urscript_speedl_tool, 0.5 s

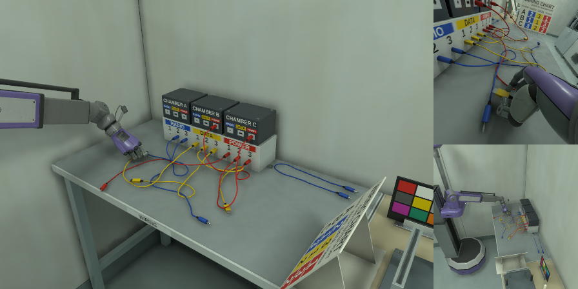R -301 652 1175, 27 91 31, 70 4 -71, 0, tips 18 35 104, 19 61 104, 7 32 74, -8 28 67, -17 30 58. Base. Camera 1423, -1 46 89, 100 2 0

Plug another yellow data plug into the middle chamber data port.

speedl(in_tool([0.013, 0.000, -0.028, 0.00, 0.00, 0.00]), a=5)
rq_move(255)
set_thumb([0.000, 0.000, 0.000])
set_index([0.000, 0.000, 0.000])
set_middle([0.000, 0.000, 0.000])
set_ring([0.000, 0.003, -0.002])
set_little([0.000, 0.000, 0.003])
set_base([0.000, 0.000, 0.000])
